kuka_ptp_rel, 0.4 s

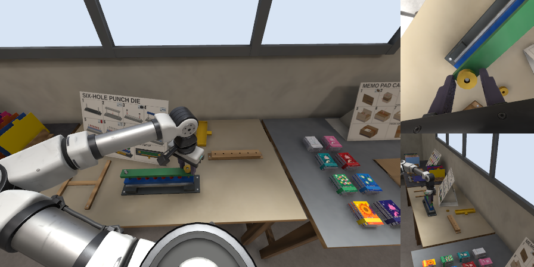R joints -76 102 85 138 78 85 -28, 559 34 126, 0 0 -100, 55 84 0, 39. Torso joints 618. Base. Camera 251 -3 612, 71 -2 -71, -3 -100 0

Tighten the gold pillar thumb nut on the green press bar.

PTP_REL {A1 -0.49, A2 4.10, A3 1.53, A4 0.08, A5 -1.63, A6 -4.22, A7 -44.24}
